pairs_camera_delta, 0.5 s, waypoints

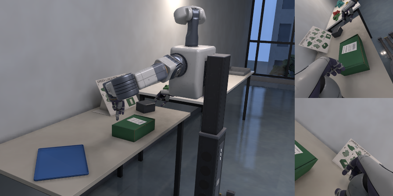R 84 34 2058, -49 78 39, -80 -58 16, 23, tips 15 21 125, 15 73 125, 6 44 74, -10 40 66, -22 39 60. L -157 98 1638, -2 95 31, -18 30 -94, 76, tips 15 -1 124, 21 -92 126, 4 -92 125, -12 -92 122, -28 -94 107. Base. Camera 1509, 3 -96 -26

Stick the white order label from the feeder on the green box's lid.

done
